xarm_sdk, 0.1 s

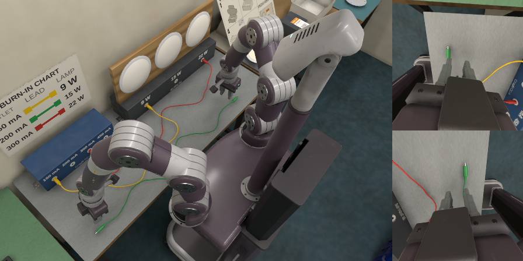R 295 -329 73, 3 -16 -99, -99 -12 -1, 30. L 294 399 71, 4 18 -98, 99 -14 1, 30. Base. Camera -132 469 1118, 32 -45 -84, -76 -65 6
right.set_servo_cartesian([294.7, -329.3, 73.3, -179.6, -9.4, -83.2])
right.set_gripper_position(267)
left.set_servo_cartesian([294.2, 398.7, 71.1, 179.4, -10.3, 82.0])
left.set_gripper_position(267)
base.move(0.0, 0.0, 0.0)

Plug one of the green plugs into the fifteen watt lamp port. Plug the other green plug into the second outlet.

right.set_servo_cartesian([274.4, -360.7, 69.1, -180.4, -10.2, -89.3])
left.set_servo_cartesian([270.5, 397.1, 69.9, 180.0, -10.3, 88.6])
left.set_gripper_position(272)
base.move(0.2, -0.1, 0.0)
